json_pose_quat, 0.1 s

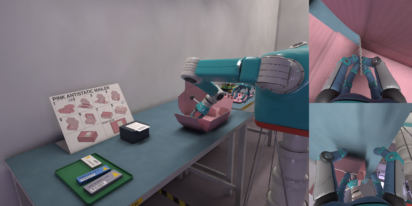R 394 -311 913, 20 48 -85, -77 62 16, 79, tips 0 -47 123, 47 0 123, 0 46 123, -46 0 123. L 502 65 846, 58 21 -79, 78 -42 46, 2, tips 0 7 122, 8 0 123, 0 -8 122, -8 0 123. Base. Camera -168 1027 1282, 69 -67 -27, -71 -71 -5
{"right": {"position": [0.394, -0.311, 0.913], "rotation": [0.199, -0.398, 0.876, 0.184], "gripper": 0.079, "thumb": [0.000, -0.047, 0.123], "index": [0.047, 0.000, 0.123], "middle": [0.000, 0.046, 0.123], "ring": [-0.046, 0.000, 0.123]}, "left": {"position": [0.502, 0.065, 0.846], "rotation": [0.080, 0.782, 0.533, 0.314], "gripper": 0.002, "thumb": [0.000, 0.007, 0.122], "index": [0.008, 0.000, 0.123], "middle": [0.000, -0.008, 0.122], "ring": [-0.008, 0.000, 0.123]}, "base": [0.000, 0.000, 0.000]}

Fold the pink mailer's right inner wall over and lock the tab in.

{"right": {"position": [0.391, -0.306, 0.894], "rotation": [0.212, -0.399, 0.871, 0.192], "gripper": 0.071, "thumb": [0.000, -0.044, 0.123], "index": [0.043, 0.000, 0.123], "middle": [0.000, 0.042, 0.123], "ring": [-0.042, 0.000, 0.123]}, "left": {"position": [0.504, 0.066, 0.839], "rotation": [0.076, 0.784, 0.534, 0.308], "gripper": 0.000, "thumb": [0.000, -0.006, 0.115], "index": [-0.012, 0.000, 0.110], "middle": [0.000, 0.010, 0.110], "ring": [0.012, 0.000, 0.109]}}
